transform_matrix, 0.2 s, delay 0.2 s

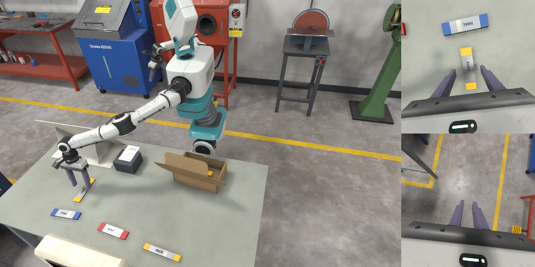R 467 -271 951, 37 0 -93, 0 -100 -1, 26. L 480 658 848, 0 18 -98, 100 2 0, 75. Base. Camera -395 1228 1869, 24 -70 -67, -96 -26 -7
right matrix: 0.928 -0.004 0.372 0.467 -0.007 -1.000 0.004 -0.271 0.372 -0.007 -0.928 0.951; gripper: 0.026
left matrix: -0.022 1.000 -0.002 0.480 0.984 0.022 0.179 0.658 0.179 0.002 -0.984 0.848; gripper: 0.075
base: 0.000 0.000 0.000

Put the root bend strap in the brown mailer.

right matrix: 0.928 -0.004 0.371 0.467 -0.006 -1.000 0.004 -0.271 0.371 -0.006 -0.928 0.951
left matrix: -0.021 1.000 0.001 0.481 0.984 0.021 0.179 0.658 0.179 0.005 -0.984 0.812; gripper: 0.063
